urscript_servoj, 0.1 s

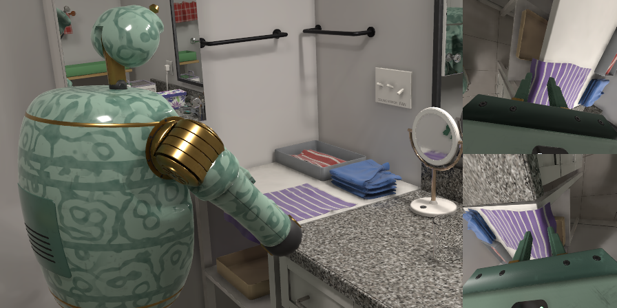R joints 47 8 -68 117 66 -143 49, 419 9 923, 55 2 -83, -82 19 -54, 32. L joints 19 21 -24 130 55 -128 -22, 456 195 919, 55 1 -84, 83 -17 54, 32. Torso joints 335. Base. Camera -544 -1085 1508, 62 74 -28, 75 -66 -7
servoj([0.8126, 0.1395, -1.1928, 2.0452, 1.1551, -2.5044, 0.8590]) # right
rq_move(181) # right
servoj([0.3387, 0.3634, -0.4150, 2.2709, 0.9635, -2.2420, -0.3824]) # left
rq_move(181) # left
set_torso([0.335])
set_base([0.000, 0.000, 0.0000])

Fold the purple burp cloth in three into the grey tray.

servoj([0.8460, 0.1466, -1.1423, 2.0430, 1.2035, -2.4585, 0.8018]) # right
servoj([0.3985, 0.2898, -0.3957, 2.2377, 1.0476, -2.4058, -0.3278]) # left
set_base([0.000, 0.000, 0.0001])
